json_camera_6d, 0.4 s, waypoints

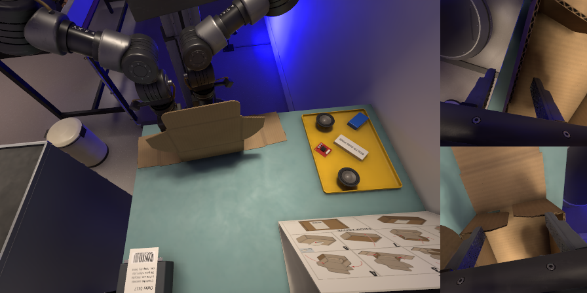R -149 -53 719, 9 48 87, -16 -86 49, 88. L -38 -110 791, 9 49 87, 17 85 -49, 52. Base. Camera 1522, -9 -49 -87
{"right": {"position": [-0.149, -0.053, 0.719], "rotation": [-0.983, 0.186, -0.003, -0.164, -0.857, 0.489], "gripper": 0.088}, "left": {"position": [-0.038, -0.110, 0.791], "rotation": [0.982, -0.189, 0.006, 0.167, 0.853, -0.495], "gripper": 0.052}, "base": [0.000, 0.000, 0.000]}

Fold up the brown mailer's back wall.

{"right": {"position": [-0.148, -0.049, 0.726], "rotation": [-0.983, 0.186, -0.003, -0.164, -0.860, 0.484], "gripper": 0.088}, "left": {"position": [-0.014, -0.130, 0.738], "rotation": [0.982, 0.023, -0.189, -0.120, 0.845, -0.520], "gripper": 0.052}, "base": [0.000, 0.000, 0.000]}
